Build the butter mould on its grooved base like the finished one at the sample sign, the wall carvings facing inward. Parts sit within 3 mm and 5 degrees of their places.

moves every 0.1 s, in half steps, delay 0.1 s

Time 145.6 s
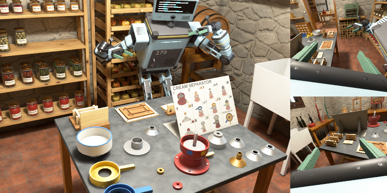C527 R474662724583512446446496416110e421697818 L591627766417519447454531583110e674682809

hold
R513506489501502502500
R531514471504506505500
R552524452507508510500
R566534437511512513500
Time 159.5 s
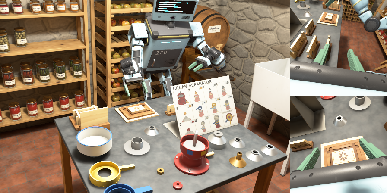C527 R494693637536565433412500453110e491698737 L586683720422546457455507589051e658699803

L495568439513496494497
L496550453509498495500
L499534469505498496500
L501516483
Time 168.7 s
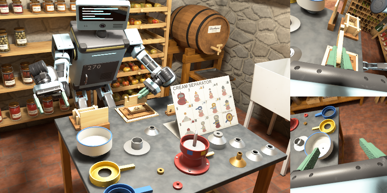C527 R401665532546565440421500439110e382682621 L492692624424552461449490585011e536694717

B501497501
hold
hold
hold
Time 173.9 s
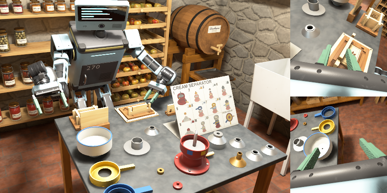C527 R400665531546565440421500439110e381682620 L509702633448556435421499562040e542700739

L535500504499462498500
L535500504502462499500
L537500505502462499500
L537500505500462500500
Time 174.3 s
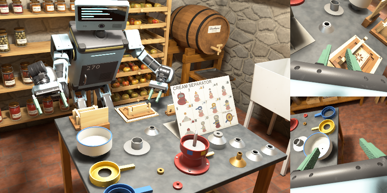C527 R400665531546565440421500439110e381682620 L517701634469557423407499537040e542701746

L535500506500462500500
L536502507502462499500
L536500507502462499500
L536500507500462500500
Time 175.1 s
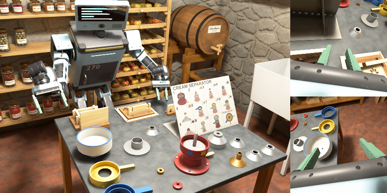C527 R400665531546565440421500439110e381682620 L533701637515557419402499481040e538706748

L535500510500462500500
L535498510500462500500e495502483
L533498511502464499500e544450494
L533498511502466499500e584400501
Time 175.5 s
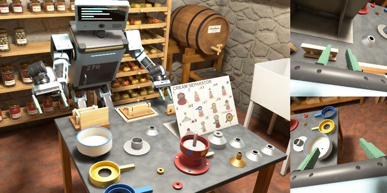C527 R400665531546565440421500439110e381682620 L540701639537558427411499454040e536709745

L536500514502464499500e580388495
L536502516501462502500e553406483
L536500516501462502500e533428477
L534500514501462502500e518452471
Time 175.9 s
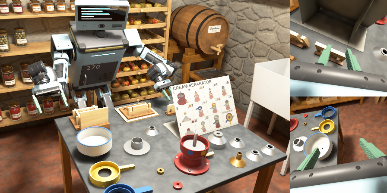C527 R400665531546565440421500439110e381682620 L547701642553557438424500435040e551688743

L534500514501462502500e507468468
L531500513503462501500e500480466
L532498515503462501500e498486467
L530500516501462502500e499484469
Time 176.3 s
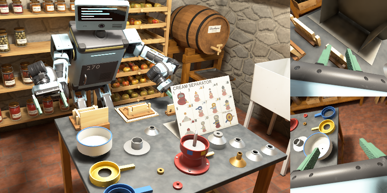C527 R400665531546565440421500439110e381682620 L555701645570558459449500414040e553680737

L530502516501462502500e499476469
L530500516501462502500e500468468
L528500516501462502500e500466468
L528500516503464501500e499466469
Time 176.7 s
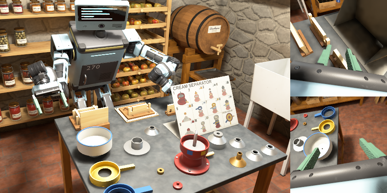C527 R400665531546565440421500439110e381682620 L562701649578559480475500403040e553675731

L528498516503464501500e499462471
L528500514500462500500e497466470
L528500514500462500500e495468470
L526498515501462502500e493468471
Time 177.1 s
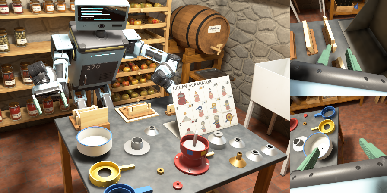C527 R400665531546565440421500439110e381682620 L569701652581559503503500400040e552668724

L526498515501462502500e492472473
L524500516501464502500e492468473
L521500514501468502500e492468475
L518498511500472500500e491474480
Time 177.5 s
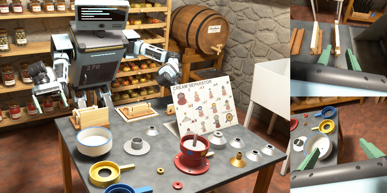C527 R400665531546565440421500439110e381682620 L574701656576560525531500405040e551661718

L515500508500476500500e491480480
L513500506500480500500e492480482
L508500504500488500500
hold
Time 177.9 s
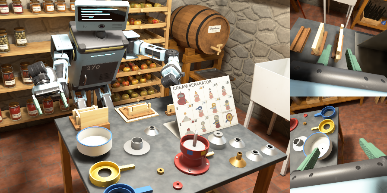C527 R400665531546565440421500439110e381682620 L578700657571560537546500411040e549656713

hold
hold
L512514505e502496506
L526528509e503492503
L535538512499500498500e503490503
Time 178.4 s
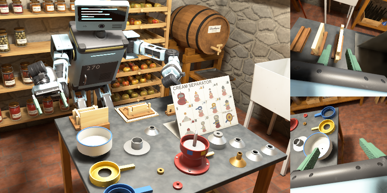C527 R400665531546565440421500439110e381682620 L579702658571560537547500411040e549655713

L536542514501502497496e504500505
L531536513e504508505
L525532513500500500492
L517520507
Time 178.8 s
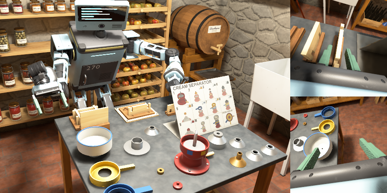C527 R400665531546565440421500439110e381682620 L586710661572558538546500411036e549655714

L509512503
L503506501
hold
L500500500500500500470
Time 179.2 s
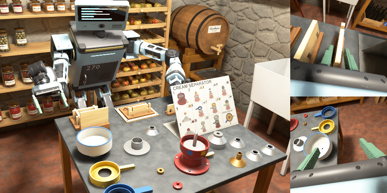C527 R400665531546565440421500439110e381682620 L589713662572559537546500411030e550656715

hold
hold
hold
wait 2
L498474501500502500500
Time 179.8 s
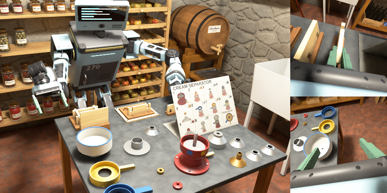C527 R400665531546565440421500439110e381682620 L589713662572559537546500411011e550657715

L496448499500506500500
L489436497500516500500
L479442494500528500500
L474450491502534499500
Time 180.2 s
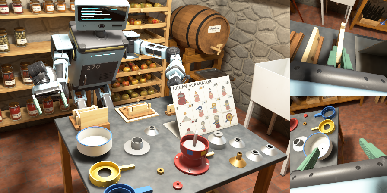C527 R400665531546565440421500439110e381682620 L587704661574559533541500409011e552652718

L472458492502536499500
L472464492502536499500
L472466492500536500500
L470464491500538500500e512476536
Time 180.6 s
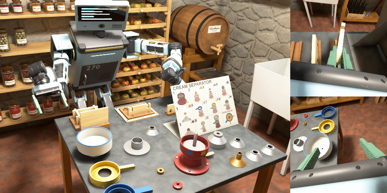C527 R400665531546565440421500439110e381682620 L581695660580558513515501401011e555646726

L470464491502538499500e508472533
L468466491502536499500
L467468489502536499500
L465472490502538499500
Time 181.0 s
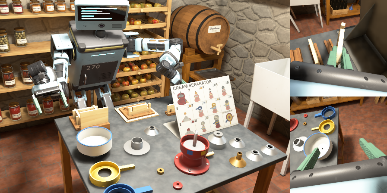C527 R400665531546565440421500439110e381682620 L574687657581558491487502401011e558641734

L463472491500538500500
L464472493500538500500
L462474491501536497500
L460478492501536497500
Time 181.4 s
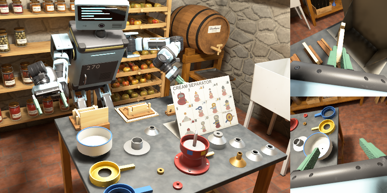C527 R400665531546565440421500439110e381682620 L567681656575558469460503409011e559639742

L459482490500538500500
L457484491500538500500e502492533
L456486493501536497500
L453488492501536497500
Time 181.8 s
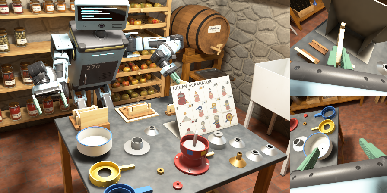C527 R400665531546565440421500439110e381682620 L558677654564558450436504423011e560638749

L453488492500538500500
L451492492500538500500
L449496493499538498500
L448502494499538498500
